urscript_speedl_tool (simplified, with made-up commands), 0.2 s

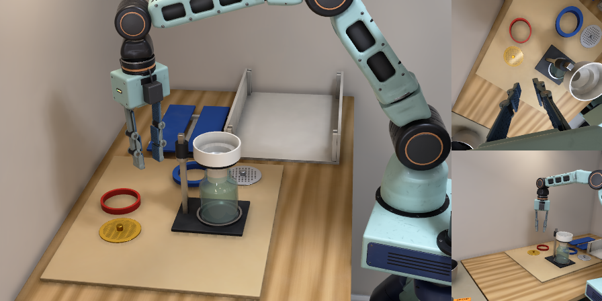R -176 698 1263, 1 100 -1, 76 0 64, 34. Camera 913, -1 48 88, 100 3 0

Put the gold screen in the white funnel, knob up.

speedl(in_tool([0.146, -0.073, 0.154, 0.00, 0.00, 0.00]), a=5)
rq_move(193)
